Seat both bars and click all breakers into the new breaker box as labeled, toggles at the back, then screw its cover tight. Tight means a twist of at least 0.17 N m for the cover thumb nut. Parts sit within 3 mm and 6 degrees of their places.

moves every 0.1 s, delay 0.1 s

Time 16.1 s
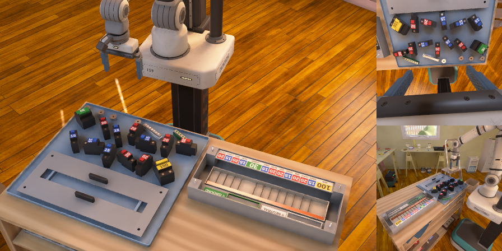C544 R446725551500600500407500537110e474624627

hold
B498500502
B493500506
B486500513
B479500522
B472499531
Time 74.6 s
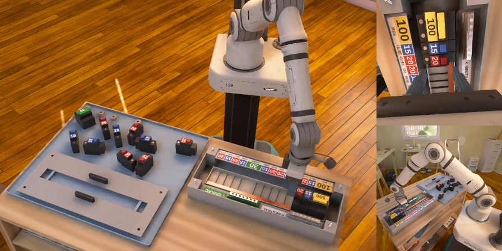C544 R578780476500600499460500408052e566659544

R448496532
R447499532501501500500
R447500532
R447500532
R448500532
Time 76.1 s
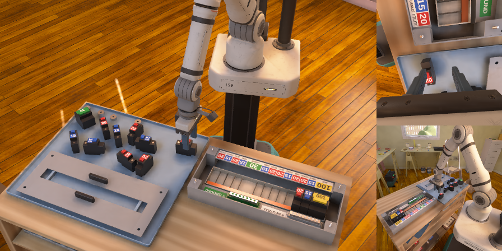C544 R493778526501600499458500409052e519643570

R448500532
R447500532
R447501531
R449501531
R451501529500501501500
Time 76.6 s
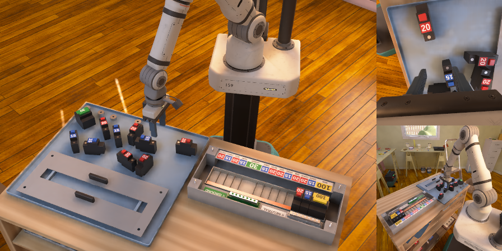C544 R469779540501600500457500410052e507645577

R458502525
R468505520
R480507512
R490508505
R497506501
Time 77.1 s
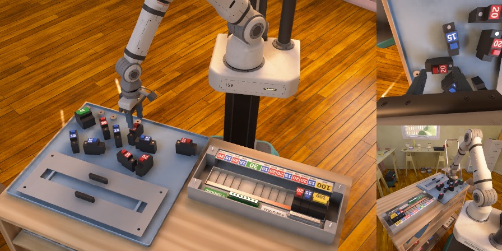C544 R449781552500600499456500410052e496649583

R499502500
hold
hold
R500506500
R500513500
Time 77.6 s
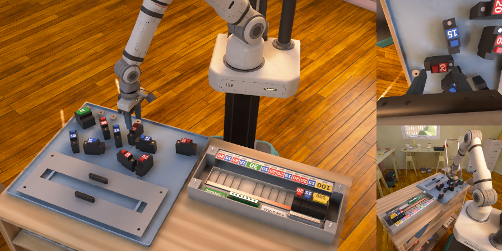C544 R448782552500600500456499410052e495650583

R501517500
R501516500
R501511501
R500507501500500500460
R499503500500500500460
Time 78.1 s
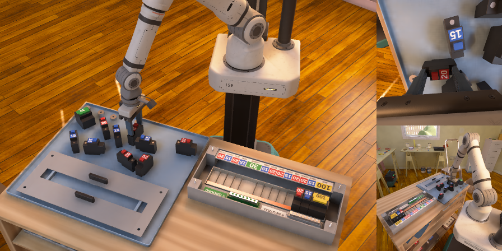C544 R449790552500600500456500410050e491654580

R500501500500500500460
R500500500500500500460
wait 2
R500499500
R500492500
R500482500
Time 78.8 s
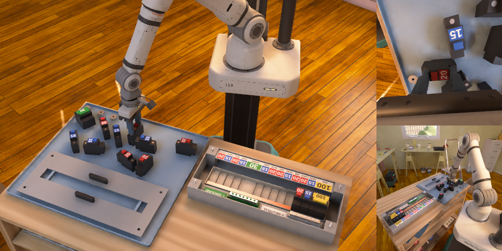C544 R448790552500600500456500410039e491654580

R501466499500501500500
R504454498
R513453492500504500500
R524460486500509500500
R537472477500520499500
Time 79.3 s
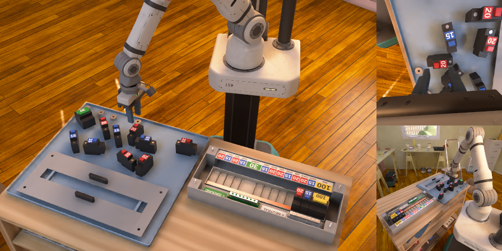C544 R451773551500600499454499411033e501644585

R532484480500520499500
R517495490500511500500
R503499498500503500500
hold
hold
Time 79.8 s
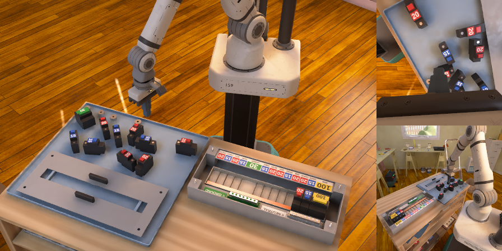C544 R462765544500600500435500424000e511639585

R495505503500498500500
R489512506500495500500
R480521511500490500500
R474528514500486500540
R474530515500486500540
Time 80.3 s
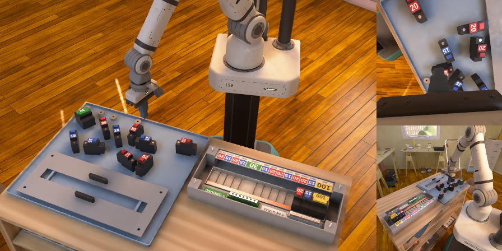C544 R458769546500600500441500419000e506642584

R479527512500489500540
R488519508500494500540
R495513504500498500536
R498506501
hold
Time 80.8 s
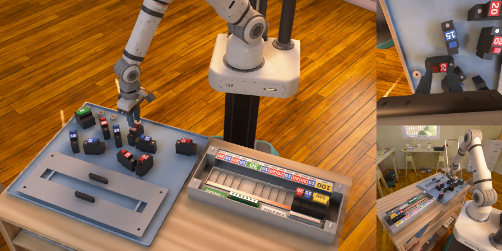C544 R449781551501600500454500411034e495650582

R500500500
hold
R500501500
R500506500
R500513500500501500500
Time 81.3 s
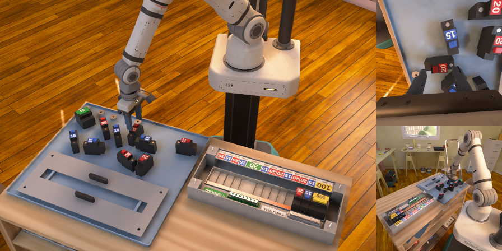C544 R449782551501600500454500411052e495650582

R500516500
R500515500
R500511500
R500508501500500500460
R500504500500500500460
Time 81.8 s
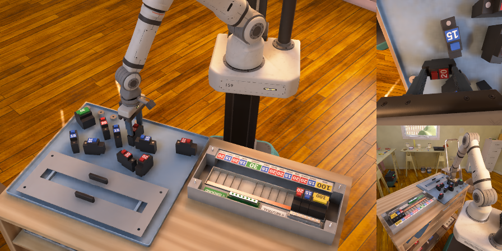C544 R449789551501600500453500411052e491654580

R500501500500500500460
hold
R500500500500500500460
R500500500500500500490
R500498500500500501490
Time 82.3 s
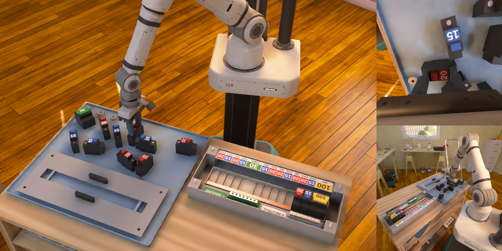C544 R449790551501600500453500411039e491655579

R500491500500500501490
R501481500500500500500
R501466500
R504454498500501500500
R513452491500505500500
